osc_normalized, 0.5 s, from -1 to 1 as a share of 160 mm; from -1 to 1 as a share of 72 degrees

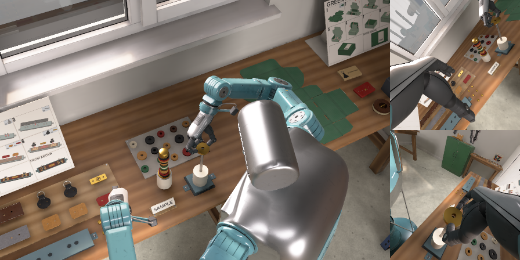R 351 -113 226, -33 14 -93, 40 92 0, 24, tips 16 20 107, 16 73 108, 7 44 63. L 382 272 355, 0 0 -100, -71 70 0, 96, tips 15 12 123, 21 -106 124, 4 -106 125. Base. Camera -52 675 1558, 29 -51 -81, -84 -54 4

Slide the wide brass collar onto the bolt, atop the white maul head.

[-0.005, 0.003, -0.421, 0.000, 0.000, 0.000, 0.81, 0.000, 0.000, 0.000, 0.000, 0.000, 0.000, 0.000, 0.000, 0.000, 0.000, 0.000, 0.000, 0.000, 0.000, 0.000, -1.00, 0.000, 0.000, 0.000, 0.000, 0.000, 0.000, 0.000, 0.000, 0.000, 0.000, 0.000, 0.000]
